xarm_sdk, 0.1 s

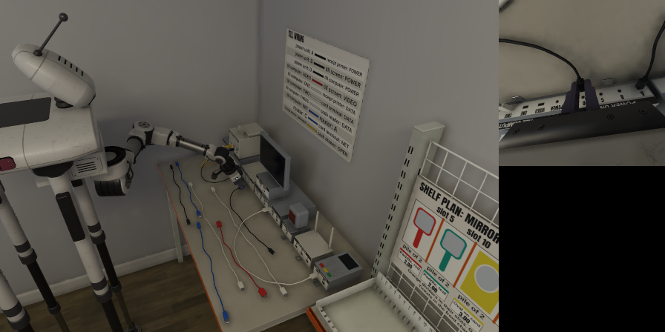R 802 176 838, 42 0 -91, -1 100 -1, 12. Base. Camera 290 -1094 1850, 34 77 -55, 92 -40 0
arm.set_servo_cartesian([802.0, 175.5, 837.6, -179.6, 25.0, -179.0])
arm.set_gripper_position(91)
base.move(0.0, 0.0, 0.0)

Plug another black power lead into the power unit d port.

arm.set_servo_cartesian([812.0, 175.3, 835.3, -179.8, 24.9, -180.2])
arm.set_gripper_position(0)
